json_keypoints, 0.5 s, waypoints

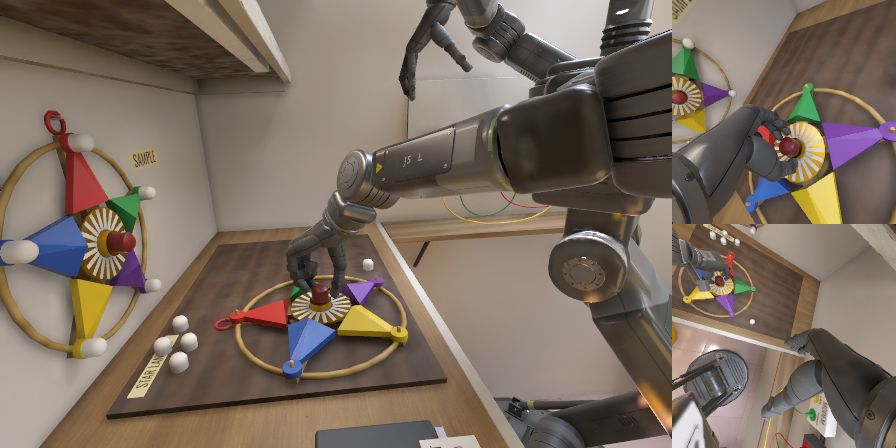R 269 155 1271, -33 -24 -91, 78 48 -40, 96, tips 15 -12 123, 21 106 124, 4 106 125, -13 107 122, -28 104 102. L 273 502 931, -1 0 -100, -97 -26 1, 38, tips 15 -20 124, 24 -73 125, 6 -73 125, -10 -41 66, -21 -39 60. Base. Camera -117 823 1211, 69 -65 -31, -69 -72 -4
{"right": {"points": [308.4, 183.6, 1381.2, 224.1, 126.9, 1294.9, 314.3, 182.8, 1248.0], "thumb": [15.0, -12.0, 123.1], "index": [21.1, 105.6, 124.2], "middle": [4.0, 106.3, 125.3], "ring": [-12.5, 106.7, 121.6], "little": [-28.1, 104.4, 102.2]}, "left": {"points": [273.6, 501.9, 1051.0, 244.7, 494.2, 931.2, 301.0, 509.2, 930.8], "thumb": [15.1, -19.9, 124.2], "index": [24.0, -73.1, 125.4], "middle": [5.7, -73.2, 124.7], "ring": [-10.0, -40.6, 65.7], "little": [-21.0, -39.1, 59.7]}, "base": [0.0, 0.0, 0.000]}

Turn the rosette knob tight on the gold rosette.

{"right": {"points": [307.7, 182.5, 1381.5, 223.6, 126.7, 1294.5, 314.2, 182.5, 1248.4]}, "left": {"points": [275.5, 502.4, 1051.7, 261.7, 477.0, 931.7, 288.9, 528.0, 931.7], "thumb": [15.2, -20.2, 124.2], "index": [24.2, -73.3, 125.4], "middle": [5.7, -73.3, 124.7], "ring": [-10.1, -40.7, 64.7], "little": [-20.7, -39.2, 59.8]}, "base": [0.1, 0.2, 0.000]}
